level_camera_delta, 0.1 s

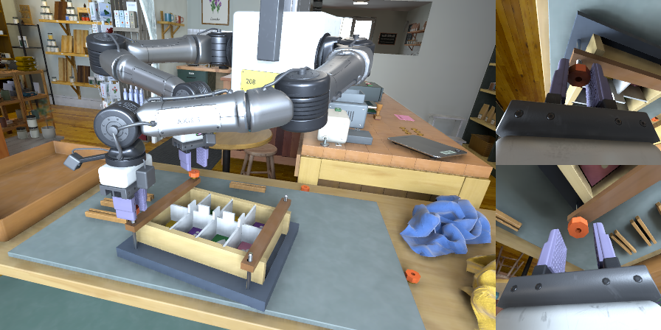R -127 304 716, 0 100 0, -75 0 -67, 39. L -213 317 499, 0 100 0, 22 0 97, 26. Base. Camera 454, 2 39 92, 100 -6 0

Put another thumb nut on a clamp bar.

R500500500 L500504500500500500492 B500500500
